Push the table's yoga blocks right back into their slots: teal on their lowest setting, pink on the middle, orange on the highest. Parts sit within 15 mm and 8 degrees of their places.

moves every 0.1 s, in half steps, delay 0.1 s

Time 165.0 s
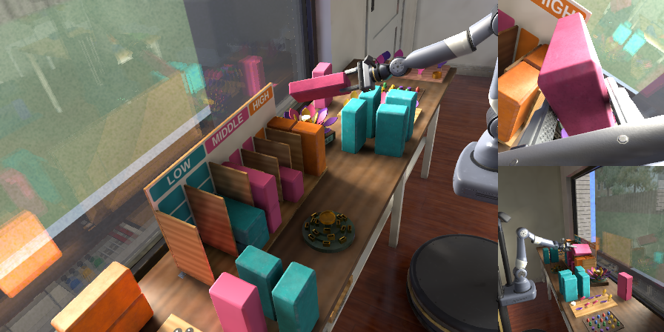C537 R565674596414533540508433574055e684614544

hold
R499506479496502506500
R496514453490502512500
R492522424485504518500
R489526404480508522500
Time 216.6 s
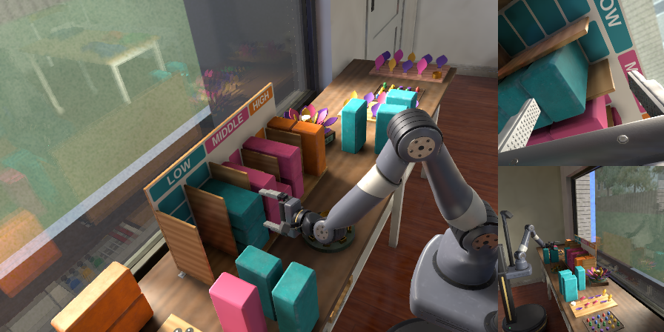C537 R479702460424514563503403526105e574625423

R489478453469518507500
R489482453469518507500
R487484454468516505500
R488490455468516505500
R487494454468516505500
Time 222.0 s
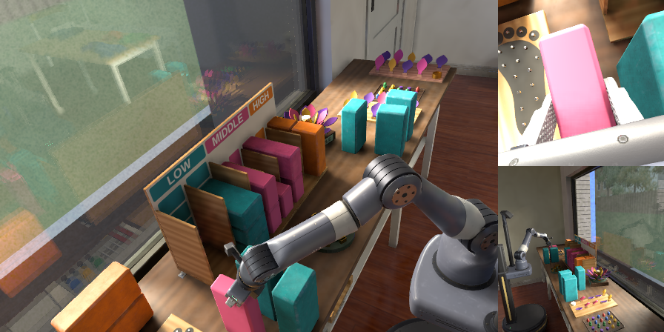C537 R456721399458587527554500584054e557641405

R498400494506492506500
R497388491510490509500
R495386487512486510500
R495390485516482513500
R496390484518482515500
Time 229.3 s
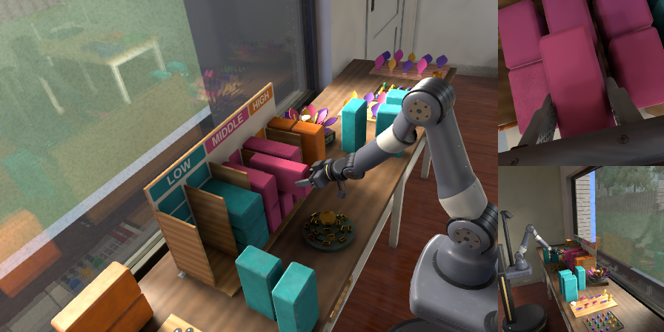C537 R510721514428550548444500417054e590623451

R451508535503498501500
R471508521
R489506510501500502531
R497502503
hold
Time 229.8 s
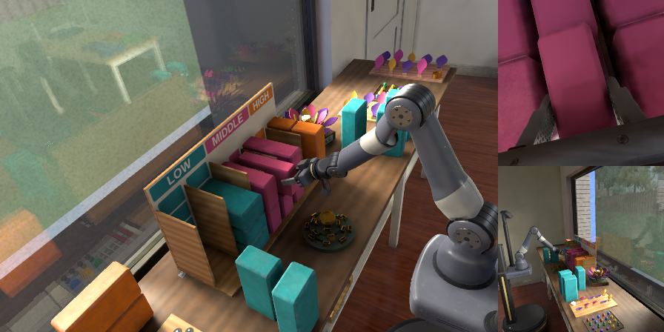C537 R500724521428550548445500417067e582629457

hold
hold
hold
R504498499
R512500493
R522502485
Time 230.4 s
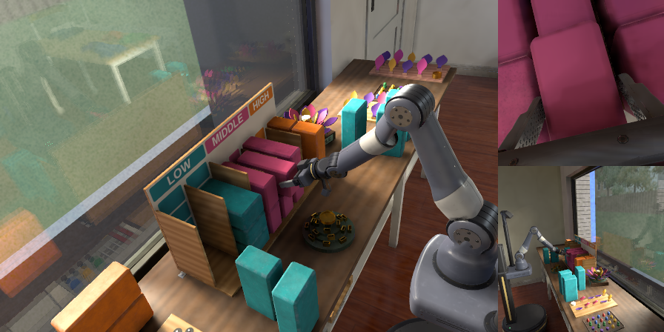C537 R501724520428550548445500417085e583628457

R533502479
R536504476
R532504478
R522502484
R512500493
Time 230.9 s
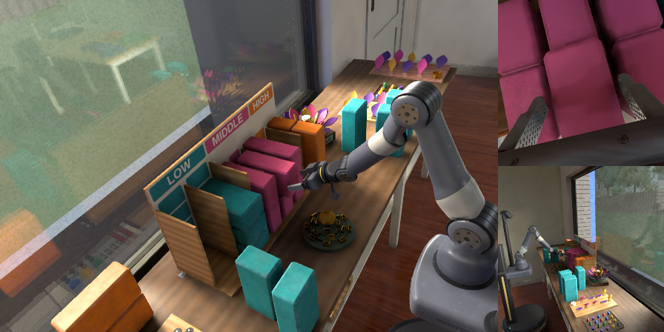C537 R508725515428550548445500417085e586626455

hold
hold
R502498499500500500465
hold
hold
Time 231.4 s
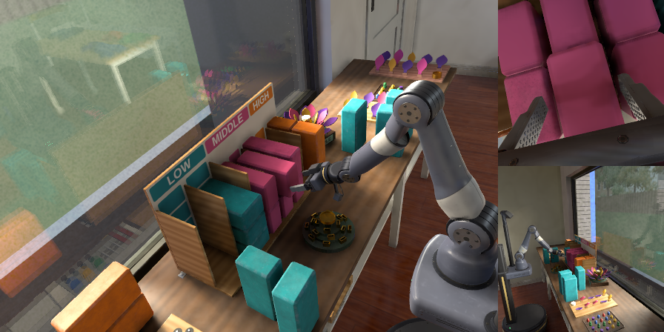C537 R510725515428550548445500417078e586626455

hold
hold
hold
R500500500
R493500505
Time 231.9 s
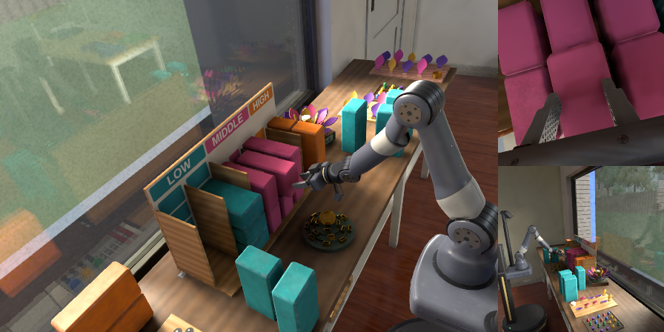C537 R510725515428550548445500417050e586626455

R484500510
R478498515
R475498518
R473500520
R475500518
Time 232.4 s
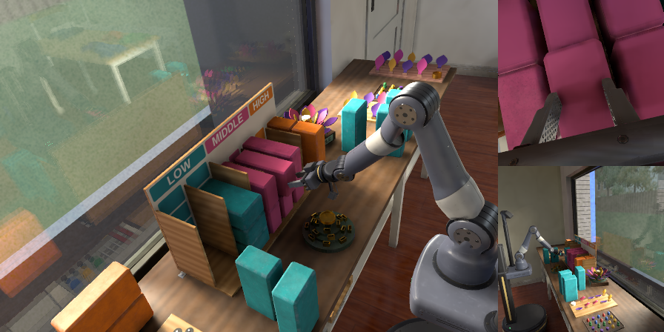C537 R505725517428550548445500417050e584627456

R479498514
R487498511
R494498506
R499498503500500500500
hold
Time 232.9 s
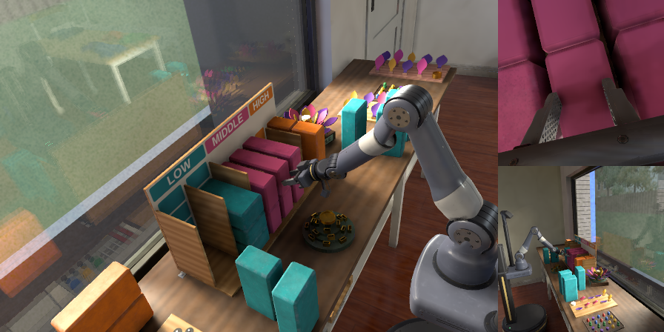C537 R500725521428550548444500417050e581629458

hold
R512492491
R526482478
R536470453496500495500
R533462428491500488540
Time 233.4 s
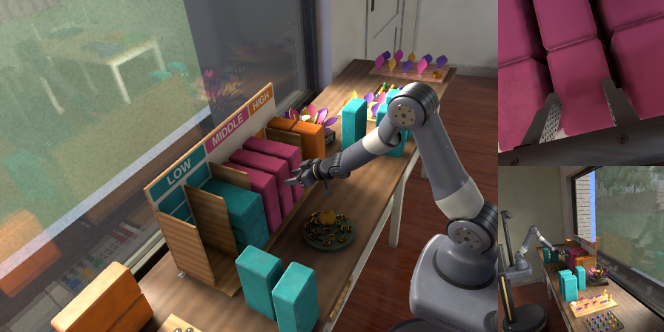C537 R504721516429551548444500417050e586625453

R510466411487500481540
R483476406485500476540
R464484407482502473540
R456488408480502473534
R452488404479500471500
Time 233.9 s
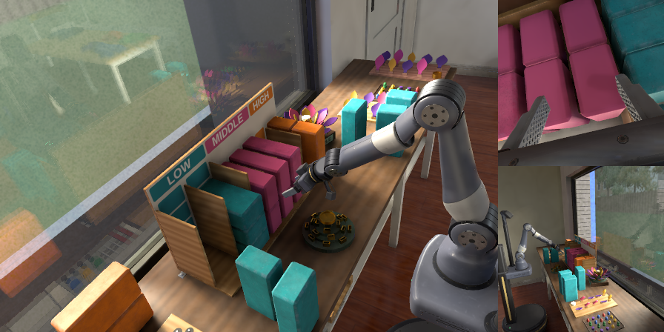C537 R500715491443572539443499418089e591619438

R456486408482500473500
R456486409482500475500
R458486409482500473500
R460486408482500473500
R462486407482500475500
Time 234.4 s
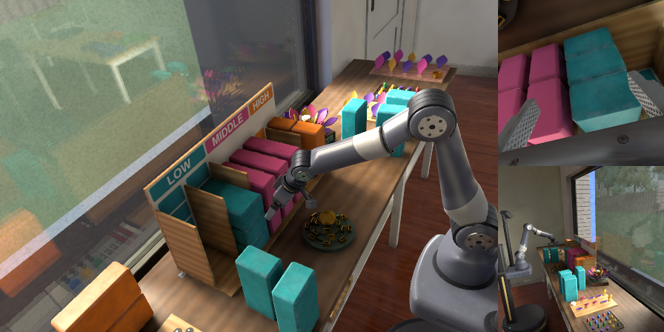C537 R489711468462588527443500418105e585621433

R463484405483502476500
R465484404483502476500
R470484405483500476500
R471484404481500477500
R473484401481500477500
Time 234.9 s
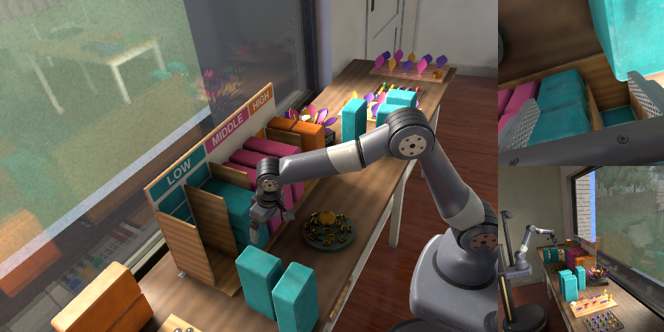C537 R479707441484598512442500418105e571627428

R475486409484500478500
R482488428487500481500
R492492454491500488500
R499496479
hold
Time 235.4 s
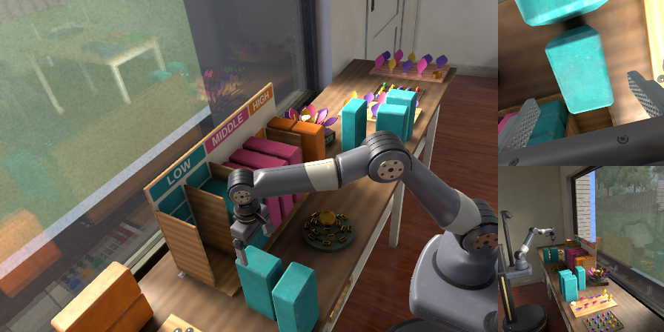C537 R473704421500600500442500418105e558637423

hold
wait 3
R503496503
hold
hold
hold
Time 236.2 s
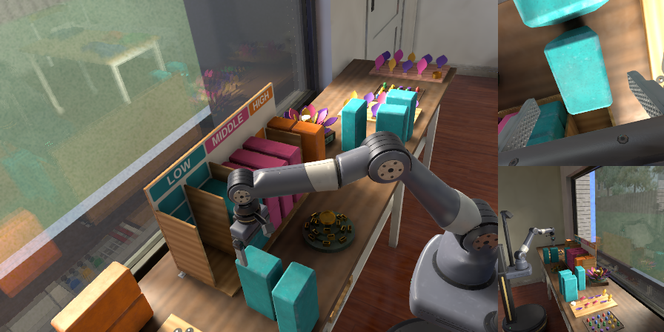C537 R473704421500600500442500418105e558638422

R503518501
R501536504500502500500
R500552506
R498558505
R499560504
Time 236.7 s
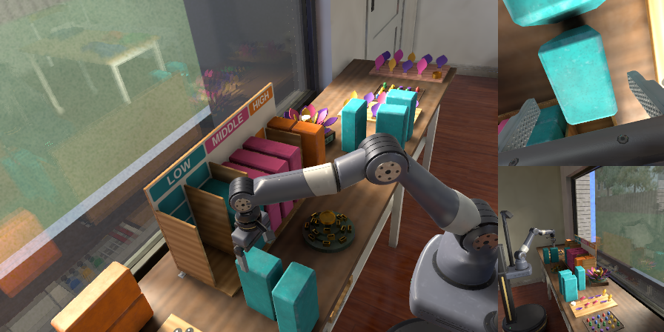C537 R473713422500600500442500419105e556639423

R501552504498500501495
R503536501
R503520501
R503508501
hold
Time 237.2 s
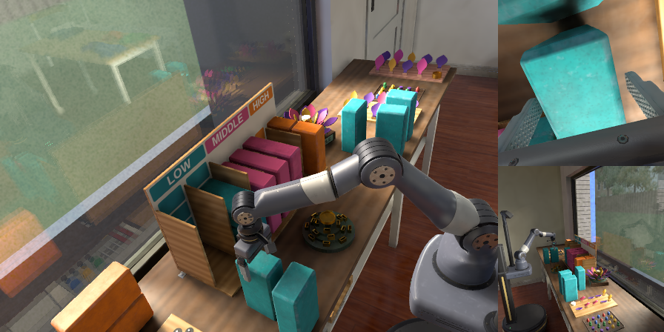C537 R472724423500600499442499419100e554642423

hold
R504498501500500500460
R504498499500500500460
R502498499500500500460
R503498501500500500468
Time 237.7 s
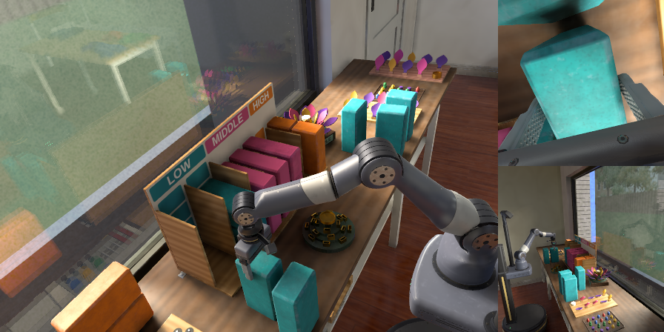C537 R472724422500600499442500419080e554642423

R503498501
hold
hold
hold
R503498501500500500496
R503486501
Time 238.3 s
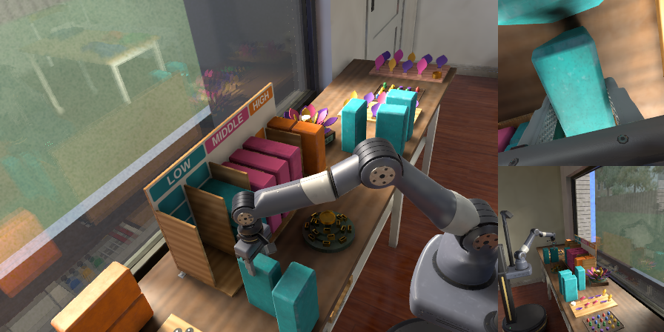C537 R472724422500600500442500419055e553642423

R503468501
R499442504499500504500
R498424507498502507500
R503420508497506514500
R509428507494510519500
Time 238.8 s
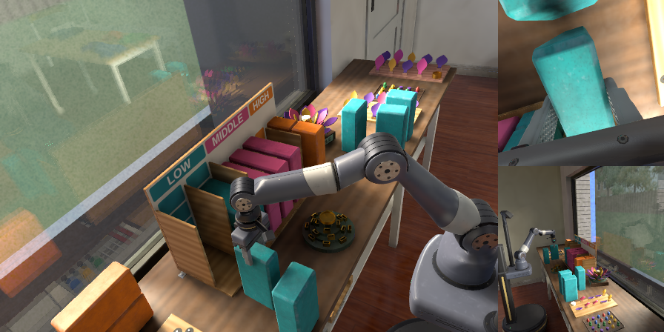C537 R472711423496600499441497420054e556639424

R515442505493514522500
R516458503492514524500
R517470500492514524500
R520476501492514524500
R520482503492514524500
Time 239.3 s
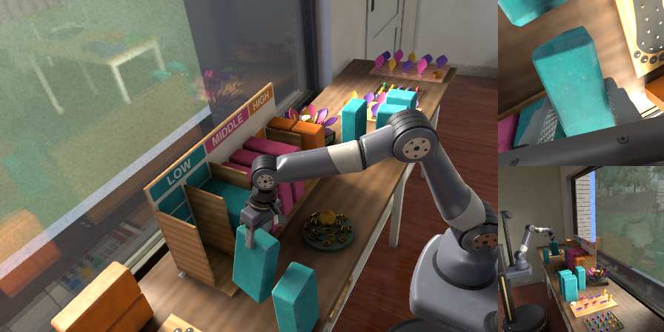C537 R475699424474596493434477429054e572627425

R520484503492514524500
R518486504492514524500
R517488505492514524500
R519488506492514524500
R518490508494514524500
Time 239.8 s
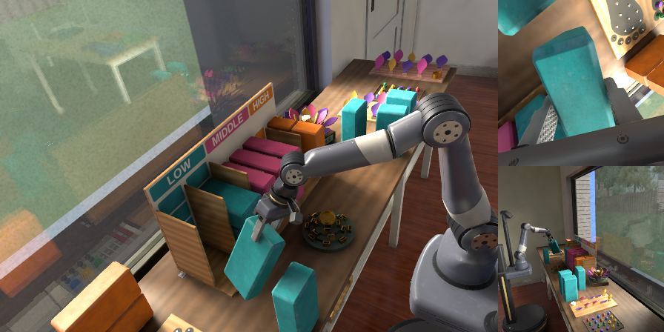C537 R479695425451587491433456440054e587619425

R518490508494514524500
R518490508494516525500
R516490509494516525500
R516490509494514524500
R517488511494514524500
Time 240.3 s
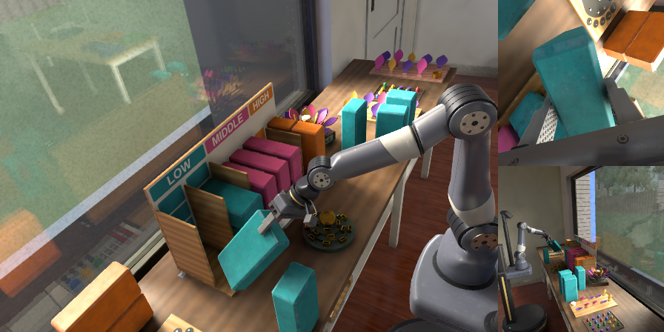C537 R483693427431573495438438453054e599615424

R519488512494514524500
R519488512494516524500
R517488513496516523500
R519488512496516523500
R519488512494516525500
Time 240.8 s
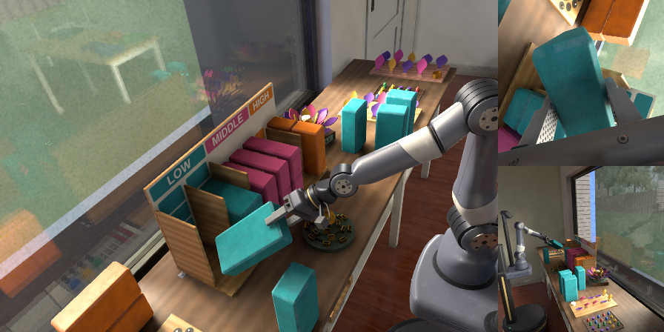C537 R488690431416553503449421467054e609613423

R520488514496516525500
R521490516496518523500
R521492516495518521500
R521494518495518521500
R520494520495518521500
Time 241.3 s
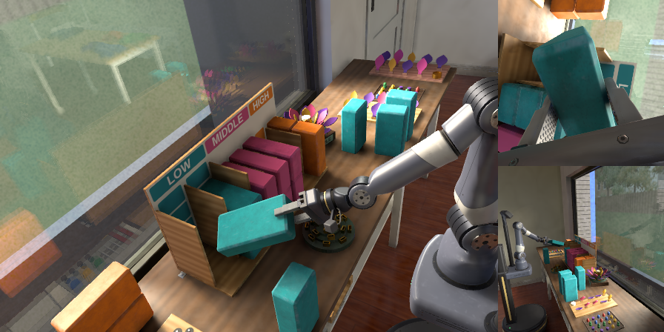C537 R493688434408536515461411477054e612613423

R523496522493518522500
R525500521495520521500
R525502523495520521500
R526504525494520519500
R529508526492522520500
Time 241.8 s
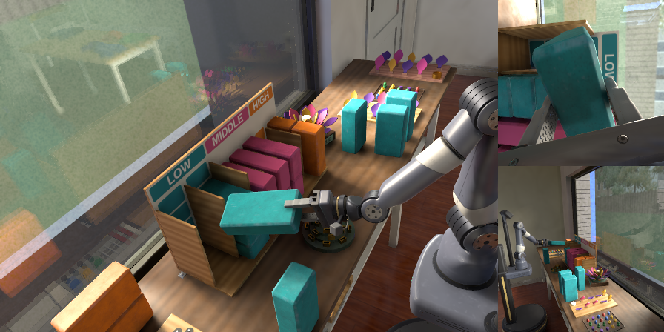C537 R499688440407519531476404488054e610613423

R531514527492522518500
R531516527494522517500
R534520528493524515500
R536524528493522515500
R529520521494516513500
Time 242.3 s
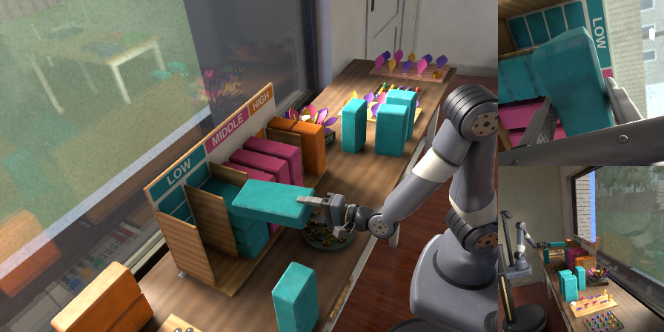C537 R508693447414508550490400499054e601615421

R520514514495512508500
R511506507
hold
hold
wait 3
R500500500
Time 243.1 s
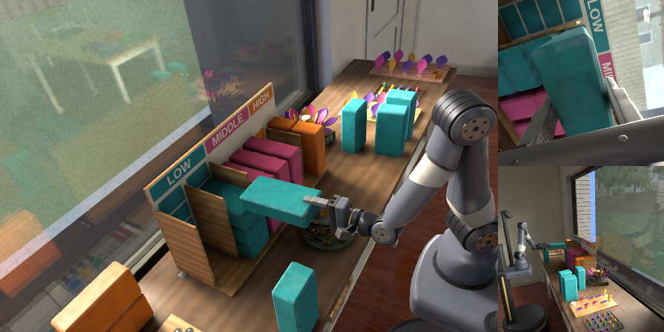C537 R511696450417506555495400503054e596616421

R500500500501500502500
hold
R501498502
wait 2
R492502507
R482504515
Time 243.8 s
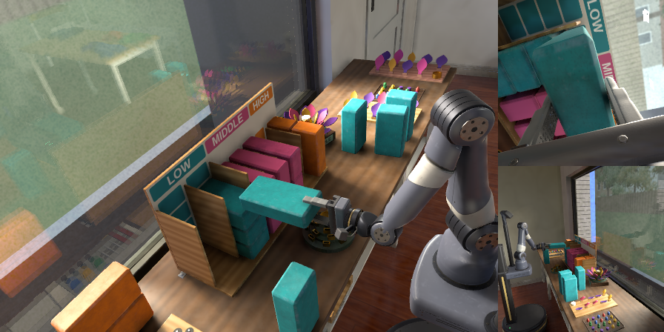C537 R511696450417506555495400503054e595616421

R476504522
R470506524
R468508524
R468506522
R470504522
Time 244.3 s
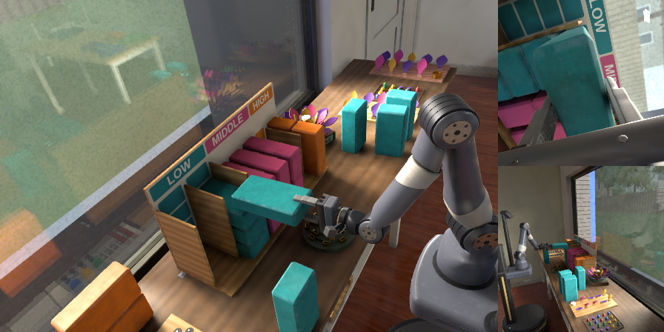C537 R503698456417506555495400503054e587619423

R468506524
R463504528
R453504534
R442506540
R434506547
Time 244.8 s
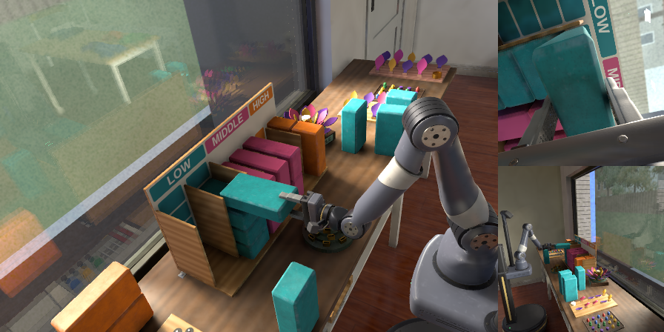C537 R493700462417505555495400503054e580622426

R432506548
R436506547
R444506539
R455508533
R473508520
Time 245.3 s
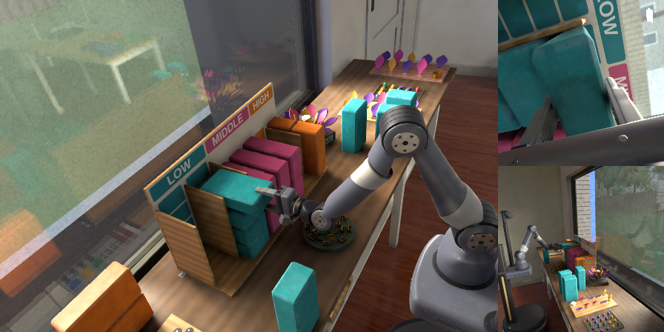C537 R473703475417506555495400503054e568630434

R488506509498500501540
R499502503498500501540
R503500501500500500540
R503498501500500500540
hold
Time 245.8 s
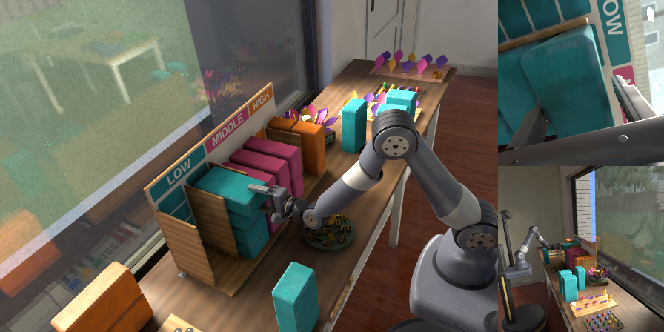C537 R470704477417505555496400504076e566632435

hold
hold
hold
R506498498
R517498489
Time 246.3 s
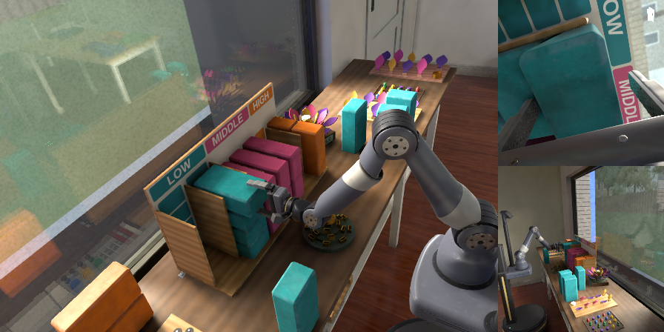C537 R470704477417506555496400504107e566631435

R529498481
R540498475
R544494474
R530476483
R509460497
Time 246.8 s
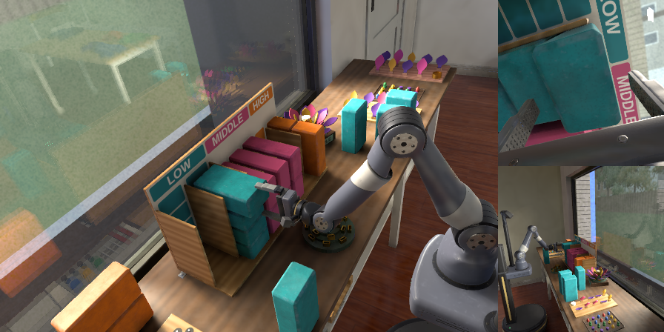C537 R478703472417506555496400504107e572627431

R493460509
R482466515
R476482517
R476494517
R477500519
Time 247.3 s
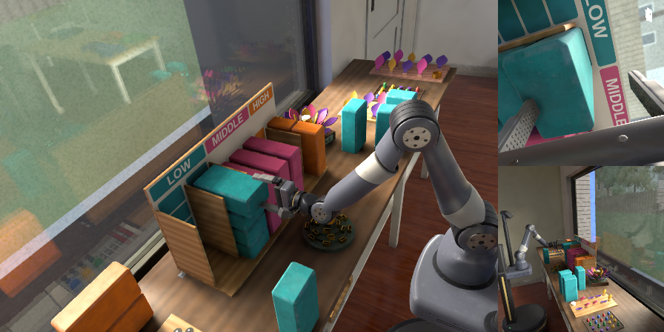C537 R474695474417506555496400504107e574626432

R477498519
R480498516
R487500511
hold
R501498502
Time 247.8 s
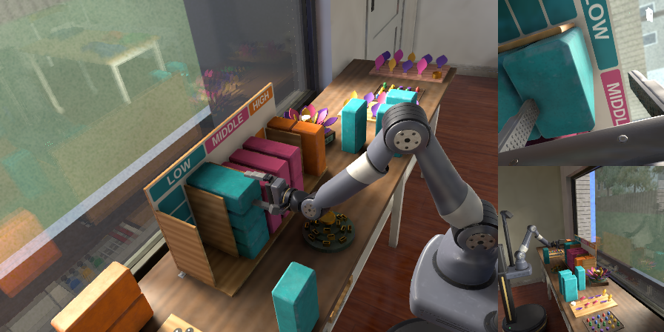C537 R469695478417506555496400504107e572628434

hold
hold
R514490493
R531482480500500500500
R548478461494494494500
R556480450488486490500
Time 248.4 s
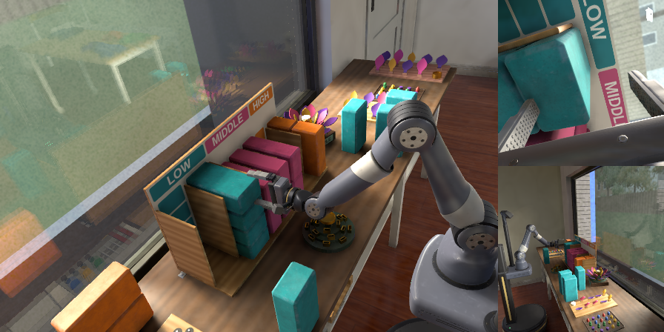C537 R475692473416509554493400506107e578623431

R545492454482482485500
R527506463478482480500
R514514467477482478500
R509518467477482478500
R507518466477482478500
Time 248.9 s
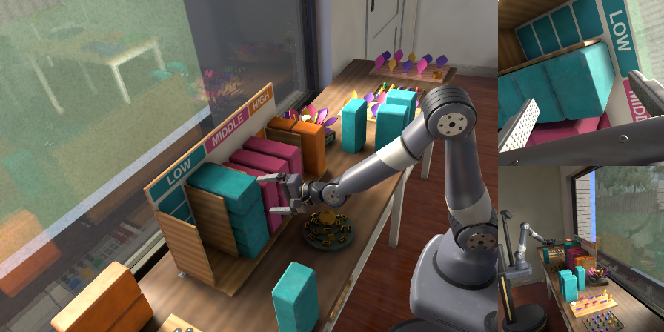C537 R482693463412530537476405520107e592618429

R505516462477482477500
R505514462478486474500
R506514459480488473500
R506514453481490471500
R506514453484494468500
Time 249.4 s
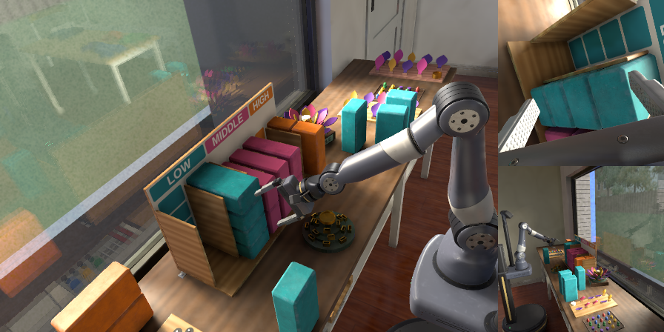C537 R483698452419556517451419534107e597616428

R508512452487498469500
R510510445486500467500
R512508440486502467500
R512508438488502466500
R513508438490504465500
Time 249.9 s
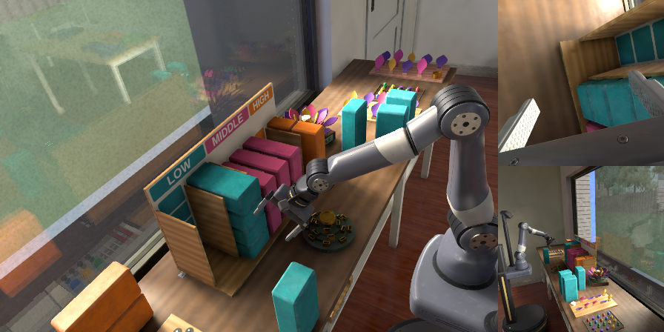C537 R485701437440580507430443543107e596616426

R515508435491504465500
R517506434492506467500
R518506432494506466500
R519504429493506464500
R521504429493508464500
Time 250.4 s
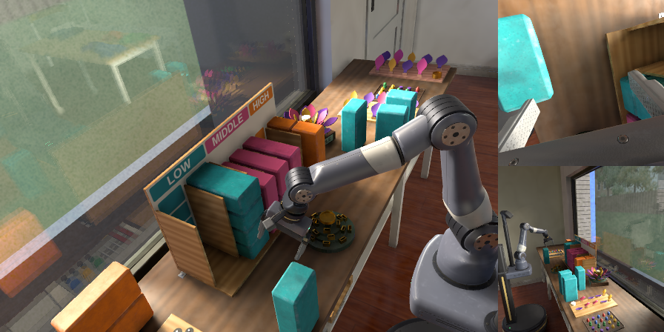C537 R489703419470595504418472550107e588619422

R522504430494508466500
R523504434495508468500
R519502448497506475500
R513500465498502484500
R507500485497502492500
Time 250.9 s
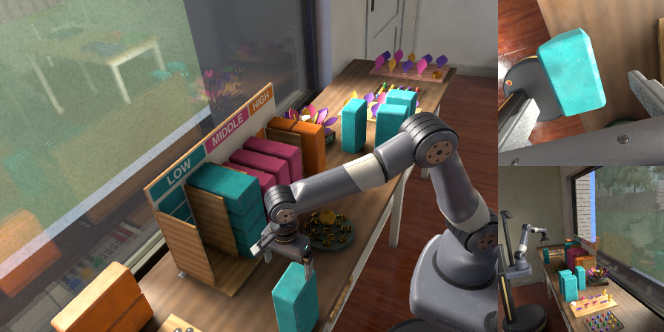C537 R494704402498600501417497556107e577624416

hold
hold
hold
hold
R505516502500498500500
R508536505
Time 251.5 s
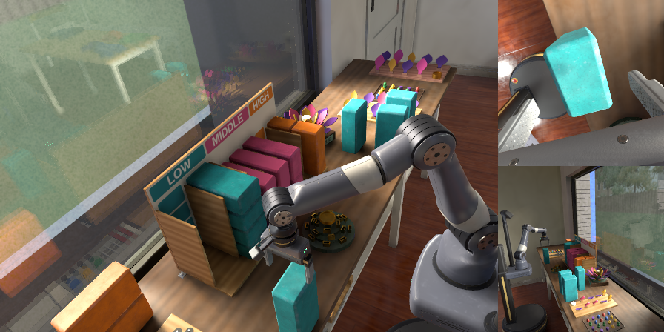C537 R494705400500600500417500556107e575625415

R511552507
R511558507
R508558505
R506550504500500500493
R503536503
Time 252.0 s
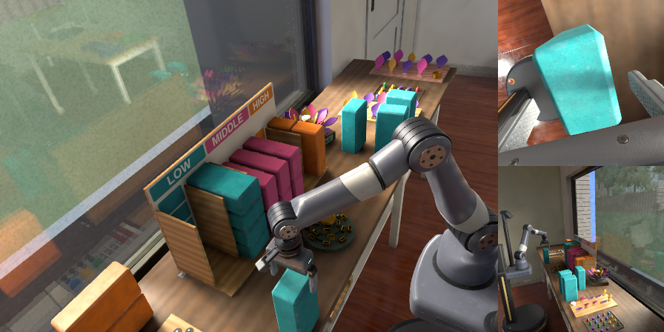C537 R496718402500600500417500556107e573626415

R503520501
R503508501
hold
hold
R502498499498500501460
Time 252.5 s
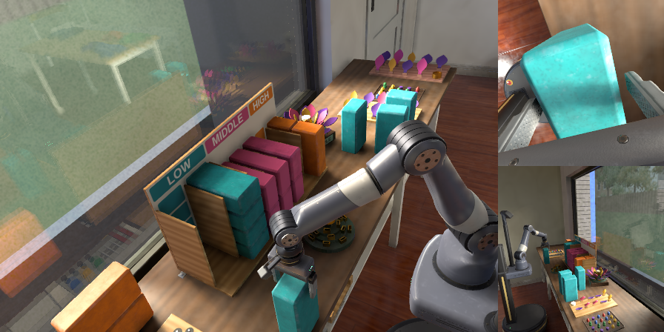C537 R496724402500600500417500556100e571628415

R502498499498500501460
R503498501500500500460
R503498501500500500467
hold
R503500501
